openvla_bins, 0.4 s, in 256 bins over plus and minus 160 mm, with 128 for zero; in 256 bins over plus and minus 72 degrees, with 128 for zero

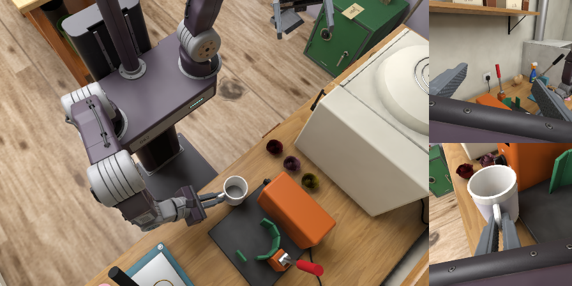R 16 183 956, 74 -7 67, 42 82 -38, 9. L 223 -282 709, -3 93 -36, -97 6 22, 110. Camera 1029, 1 -43 -90

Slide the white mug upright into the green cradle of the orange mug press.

127 164 115 128 138 147 1 128 128 128 128 128 128 255
